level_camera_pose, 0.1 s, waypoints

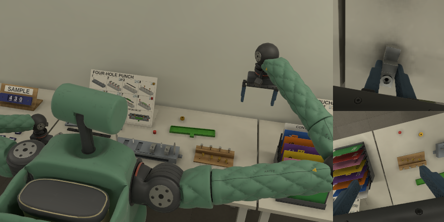R 388 784 1169, 0 100 0, -98 0 21, 110. L -628 1271 1359, 0 100 0, 97 0 -25, 24. Base. Camera 1296, 1 59 81, 100 -2 0
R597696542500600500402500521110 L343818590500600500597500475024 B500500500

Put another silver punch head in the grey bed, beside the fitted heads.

L345815590500600500597500475000
